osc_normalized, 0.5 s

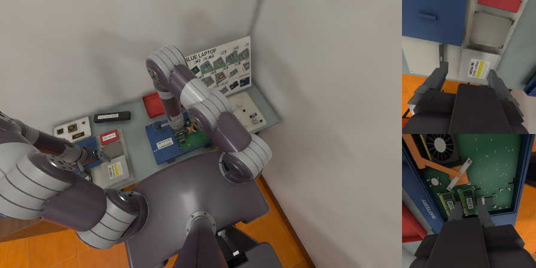R 372 -60 51, 0 0 -100, -100 0 0, 35. L 362 363 101, 0 -1 -100, 0 -100 1, 94. Base. Camera -2 -22 865, 37 -16 -91, -40 -92 0

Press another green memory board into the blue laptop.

[-0.004, 0.002, 0.049, 0.000, 0.000, 0.000, 0.25, 0.000, 0.000, 0.000, 0.000, 0.000, 0.000, -1.00, 0.000, 0.000, 0.000]
